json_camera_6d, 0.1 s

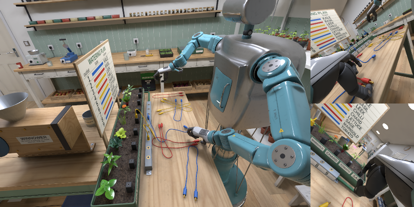R 29 -166 1140, -30 81 51, -95 -23 -19, 12, tips 17 28 106, 18 66 108, 6 44 74. L 227 195 835, -7 55 83, 81 52 -28, 42, tips 15 -8 117, 15 -86 118, 6 -43 74. Base. Camera 652, -7 -84 -54
{"right": {"position": [0.029, -0.166, 1.140], "rotation": [0.036, 0.540, -0.841, -0.954, -0.232, -0.190], "gripper": 0.012, "thumb": [0.017, 0.028, 0.106], "index": [0.018, 0.066, 0.108], "middle": [0.006, 0.044, 0.074]}, "left": {"position": [0.227, 0.195, 0.835], "rotation": [0.583, -0.652, 0.485, 0.809, 0.518, -0.276], "gripper": 0.042, "thumb": [0.015, -0.008, 0.117], "index": [0.015, -0.086, 0.118], "middle": [0.006, -0.043, 0.074]}, "base": [0.000, 0.000, 0.000]}

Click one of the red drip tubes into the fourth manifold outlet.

{"right": {"position": [0.029, -0.166, 1.140], "rotation": [0.036, 0.540, -0.841, -0.954, -0.233, -0.190], "gripper": 0.012, "thumb": [0.017, 0.027, 0.107], "index": [0.018, 0.066, 0.108], "middle": [0.006, 0.044, 0.074]}, "left": {"position": [0.226, 0.194, 0.840], "rotation": [0.583, -0.652, 0.485, 0.810, 0.518, -0.277], "gripper": 0.042, "thumb": [0.015, -0.008, 0.117], "index": [0.016, -0.086, 0.118], "middle": [0.006, -0.044, 0.074]}, "base": [0.000, 0.000, 0.000]}
